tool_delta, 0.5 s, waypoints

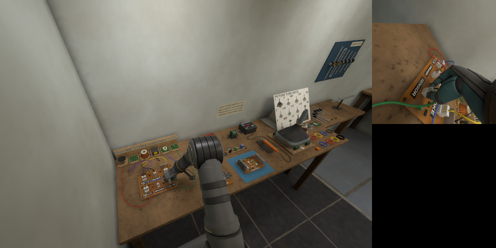R -91 744 482, -9 97 22, -95 -1 -33, 1, tips 10 30 104, 13 51 105, 6 38 53. Base. Camera 1544, 0 59 81, 100 0 0

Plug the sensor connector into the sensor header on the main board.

R501499507501508499499t506530485i506470484m499500500 B500500500
